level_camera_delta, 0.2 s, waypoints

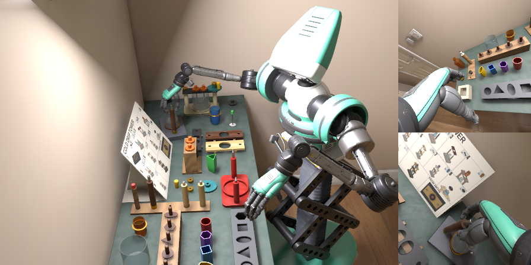R -216 1063 1856, 1 100 1, -93 1 -36, 27, tips 15 26 124, 24 69 126, 7 69 125, -10 41 60, -21 40 54. L 132 917 978, 0 100 0, 91 0 41, 96, tips 15 12 123, 21 -106 124, 4 -106 125, -12 -107 122, -28 -104 102. Base. Camera 1226, -4 54 84, 100 8 0

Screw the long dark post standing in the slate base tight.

R499500501499416500492t500503500i500495500m500495500r500499506l500499506 L501500500500500500500 B500500500
